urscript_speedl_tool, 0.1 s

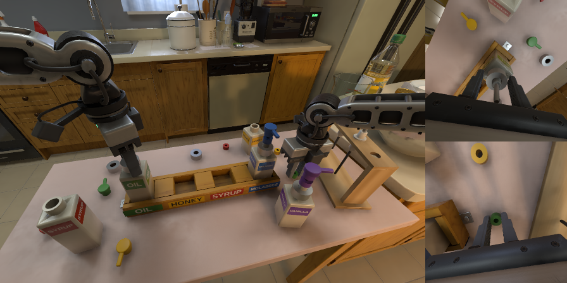R 242 406 341, 0 100 0, 98 0 21, 21. L -175 278 261, 0 100 0, -62 0 78, 48. Base. Camera 423, 0 64 77, 100 0 0

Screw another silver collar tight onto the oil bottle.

speedl(in_tool([0.000, 0.000, 0.000, 0.00, 0.00, 0.00]), a=5) # right
rq_move(218) # right
speedl(in_tool([0.000, 0.000, 0.000, 0.00, -0.01, -2.11]), a=5) # left
rq_move(144) # left
set_base([0.000, 0.000, 0.00])
